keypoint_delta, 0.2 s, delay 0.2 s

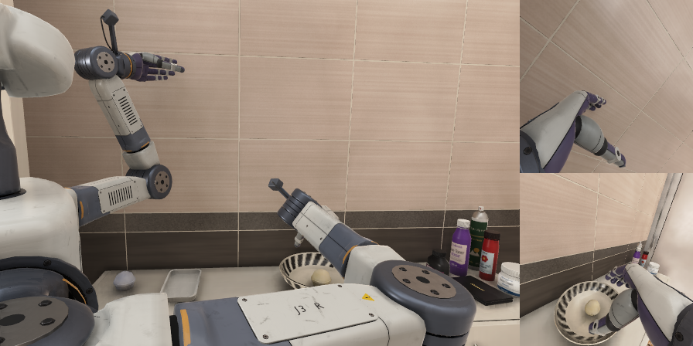R 146 276 783, -7 79 61, 81 -32 50, 87, tips 15 -5 124, 21 98 125, 4 98 125, -13 99 122, -28 98 105. L -237 -172 883, 89 8 44, 40 29 -87, 96, tips 15 12 123, 21 -106 124, 4 -106 125, -13 -107 122, -28 -104 102. Camera 488, 0 14 99, 100 -1 0

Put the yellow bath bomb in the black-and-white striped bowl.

R498495496499501500499501501t500500500i500500500m500500500r500500500l500500500 L500500500501500501500500501
